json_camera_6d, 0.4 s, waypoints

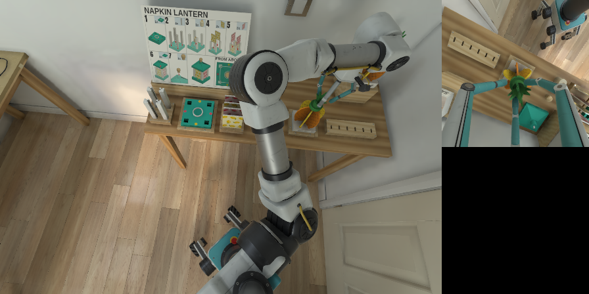R 395 -182 803, 0 36 93, -99 -15 6, 44, tips 0 -28 200, 25 15 200, -24 14 200. Base. Camera 892, 0 -36 -93
{"arm": {"position": [0.395, -0.182, 0.803], "rotation": [-0.163, 0.919, -0.359, -0.987, -0.154, 0.056], "gripper": 0.044, "thumb": [0.000, -0.028, 0.200], "index": [0.025, 0.015, 0.200], "middle": [-0.024, 0.014, 0.200]}, "base": [0.000, 0.000, 0.000]}

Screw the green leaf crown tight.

{"arm": {"position": [0.394, -0.182, 0.804], "rotation": [-0.164, 0.919, -0.359, -0.986, -0.155, 0.056], "gripper": 0.027, "thumb": [0.000, -0.020, 0.199], "index": [0.017, 0.010, 0.199], "middle": [-0.017, 0.009, 0.199]}, "base": [0.000, 0.000, 0.000]}
